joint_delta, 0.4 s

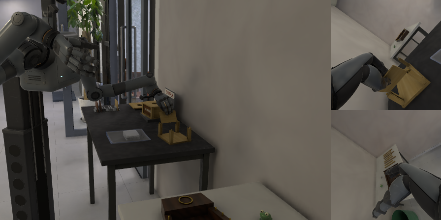R joints -29 55 68 141 -109 77 -59, 410 -372 1350, 86 44 -27, 31 -86 -40, 96, tips 17 -13 122, 29 106 123, 6 107 125, -18 107 121. L joints 0 22 31 93 83 -81 -87, 517 408 951, 48 -23 -84, -43 77 -46, 0, tips 17 -37 123, 24 -53 124, 6 -52 124, -13 -51 120. Torso joints 784. Base. Camera 819 -1359 1460, -17 95 -26, 98 18 2

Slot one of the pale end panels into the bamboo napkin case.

L495504495508489500508500t504472487i499515493m500512493r500503499 B500500500
